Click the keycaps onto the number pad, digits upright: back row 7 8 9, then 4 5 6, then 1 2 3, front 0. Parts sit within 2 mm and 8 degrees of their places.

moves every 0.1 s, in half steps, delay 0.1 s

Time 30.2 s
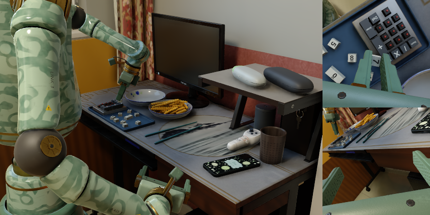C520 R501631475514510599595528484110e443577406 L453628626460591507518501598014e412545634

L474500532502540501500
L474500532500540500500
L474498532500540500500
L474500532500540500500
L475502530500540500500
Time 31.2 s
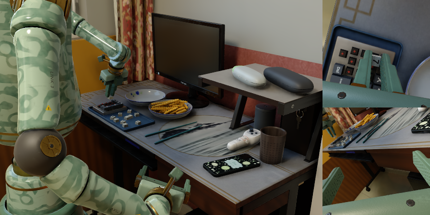C520 R501631475514510599595528484110e443577406 L441629640474591531577500563014e396542638

hold
L500500500
hold
L500502500
L500510500
L500518500
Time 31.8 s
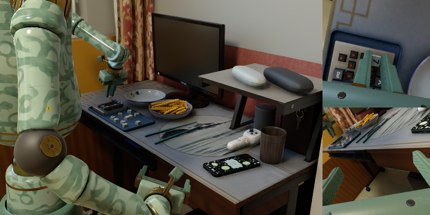C520 R501631475514510599595528484110e443577406 L441630641475591532580500560014e395541639

L500518500
L500514500
hold
L498504499501500498510
L500502500501500498507
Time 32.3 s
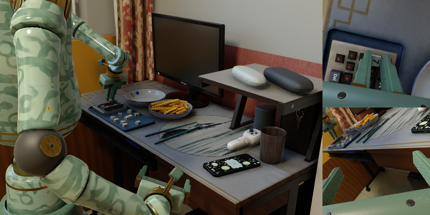C520 R501631475514510599595528484110e443577406 L441634641475591532580500560014e396543638

L500500500500500500500
L500498500
hold
hold
L497494501
L496490503500500500478
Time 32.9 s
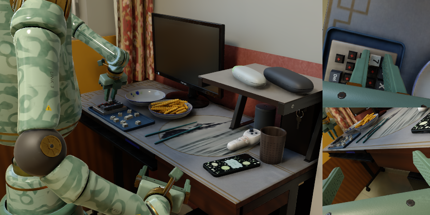C520 R501631475514510599595528484110e443577406 L441634641476591532580500560021e396543638

hold
hold
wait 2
L500506500
L500512500
L498520499
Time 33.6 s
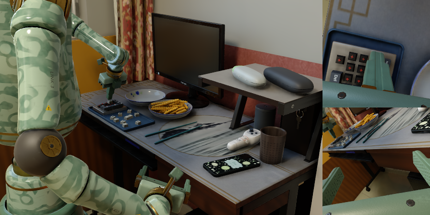C520 R501631475514510599595528484110e443577406 L441633641476591532580500560000e395543638

L498522499
L497526501
L497528501
L497530501
hold
